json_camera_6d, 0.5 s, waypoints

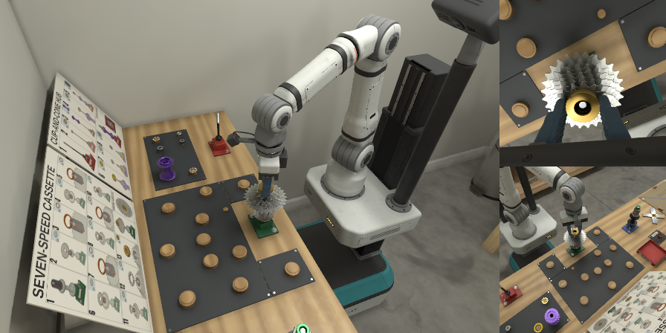R 43 52 865, -2 75 66, 2 -66 75, 38. Camera 762, 3 -75 -66
{"arm": {"position": [0.043, 0.052, 0.865], "rotation": [-1.000, -0.031, 0.000, 0.020, -0.657, 0.754], "gripper": 0.038}}

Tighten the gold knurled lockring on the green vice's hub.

{"arm": {"position": [0.043, 0.052, 0.866], "rotation": [-0.430, -0.601, 0.673, 0.902, -0.265, 0.339], "gripper": 0.030}}
